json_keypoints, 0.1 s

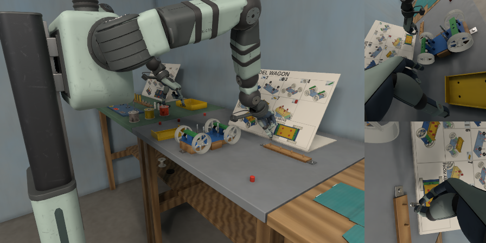R 617 -174 54, 25 -33 -91, 86 50 6, 0, tips 13 32 105, 13 50 105, 6 37 61, -9 34 54. L 422 201 143, 0 0 -100, -54 84 0, 61, tips 12 11 103, 13 -89 104, 6 -37 63, -8 -34 56. Base. Camera -120 -728 374, 51 81 -28, 84 -54 -4
{"right": {"points": [586.9, -134.8, 163.4, 608.5, -179.0, 53.5, 625.8, -169.0, 54.7], "thumb": [12.8, 31.6, 104.6], "index": [13.2, 49.6, 105.1], "middle": [5.5, 36.8, 60.7], "ring": [-8.5, 34.0, 53.8]}, "left": {"points": [422.9, 201.1, 262.6, 400.5, 234.9, 142.6, 444.3, 167.2, 142.5], "thumb": [12.3, 10.5, 102.9], "index": [12.6, -88.7, 103.5], "middle": [5.6, -36.6, 62.6], "ring": [-8.4, -33.8, 55.5]}, "base": [0.0, 0.0, 0.000]}

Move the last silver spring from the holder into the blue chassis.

{"right": {"points": [585.8, -133.8, 180.7, 607.4, -178.0, 70.8, 624.7, -168.0, 72.0], "thumb": [12.4, 34.0, 104.0], "index": [13.1, 47.8, 104.5], "middle": [5.5, 36.8, 60.5], "ring": [-8.6, 34.0, 54.3]}, "left": {"points": [422.5, 201.1, 262.8, 400.3, 234.6, 142.8, 443.9, 167.2, 142.7], "thumb": [12.4, 9.9, 103.0], "index": [12.6, -88.2, 103.7], "middle": [5.5, -36.6, 62.3], "ring": [-8.4, -33.8, 55.6]}, "base": [0.0, 0.1, 0.000]}
